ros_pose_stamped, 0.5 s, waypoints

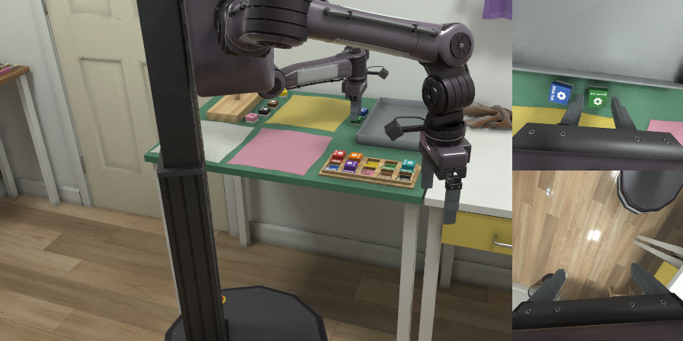R 386 -478 265, 0 0 -100, 0 100 0, 110. L 437 418 37, 0 0 -100, -44 -90 0, 45. Base. Camera 32 -1375 862, 3 87 -49, 99 -7 -7
right_pose: {position: {x: 0.3860, y: -0.4782, z: 0.2650}, orientation: {x: 0.000, y: -1.000, z: -0.001, w: 0.001}}
right_gripper: {position: 0.1100}
left_pose: {position: {x: 0.4371, y: 0.4177, z: 0.0367}, orientation: {x: -0.975, y: 0.224, z: -0.001, w: 0.001}}
left_gripper: {position: 0.0453}
base: {forward: 0.0000, left: 0.0000, turn_left: 0.000}

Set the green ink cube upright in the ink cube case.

right_pose: {position: {x: 0.3860, y: -0.4789, z: 0.2647}, orientation: {x: 0.000, y: -1.000, z: 0.000, w: 0.001}}
left_pose: {position: {x: 0.4373, y: 0.4176, z: 0.0217}, orientation: {x: -0.974, y: 0.224, z: -0.001, w: 0.001}}
base: {forward: -0.0001, left: 0.0004, turn_left: 0.001}
